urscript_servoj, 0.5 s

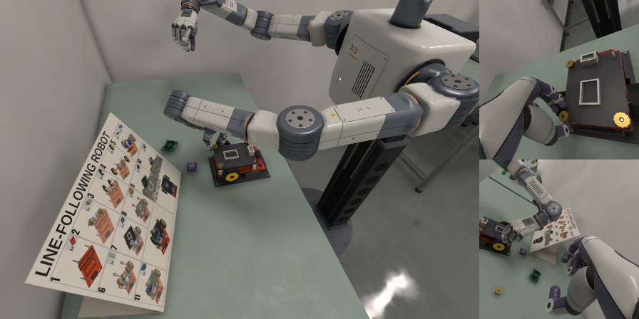R joints 64 57 -37 78 115 -82 -51, 588 -321 287, 12 32 -94, 35 87 34, 27, tips 17 18 106, 16 76 107, 6 44 74, -10 40 66, -22 39 59. L joints 80 -1 -87 41 117 -95 -107, 555 -44 85, 1 0 -100, 86 51 1, 25, tips 15 -27 124, 24 -67 126, 6 -67 125, -10 -40 63, -21 -39 59. Torso joints 721. Base. Camera 646 549 657, -20 -65 -73, -97 25 4
servoj([1.1248, 1.0030, -0.6522, 1.3553, 2.0106, -1.4250, -0.8987]) # right
rq_move(183) # right
set_thumb([0.017, 0.018, 0.106]) # right
set_index([0.016, 0.076, 0.107]) # right
set_middle([0.006, 0.044, 0.074]) # right
set_ring([-0.010, 0.040, 0.066]) # right
set_little([-0.022, 0.039, 0.059]) # right
servoj([1.3993, -0.0203, -1.5262, 0.7227, 2.0334, -1.6616, -1.8591]) # left
rq_move(188) # left
set_thumb([0.015, -0.027, 0.124]) # left
set_index([0.024, -0.067, 0.126]) # left
set_middle([0.006, -0.067, 0.125]) # left
set_ring([-0.010, -0.040, 0.063]) # left
set_little([-0.021, -0.039, 0.059]) # left
set_torso([0.721])
set_base([0.000, 0.000, 0.0000])

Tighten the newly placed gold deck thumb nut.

servoj([1.1247, 1.0042, -0.6515, 1.3567, 2.0113, -1.4252, -0.8981]) # right
set_ring([-0.010, 0.040, 0.065]) # right
set_little([-0.021, 0.039, 0.059]) # right
servoj([1.4495, 0.3537, -1.6605, 1.3872, 1.8733, -0.8798, -0.6878]) # left
set_thumb([0.015, -0.026, 0.124]) # left
set_middle([0.007, -0.067, 0.126]) # left
set_ring([-0.010, -0.040, 0.065]) # left
set_little([-0.021, -0.039, 0.060]) # left
set_base([0.000, 0.000, 0.0003])
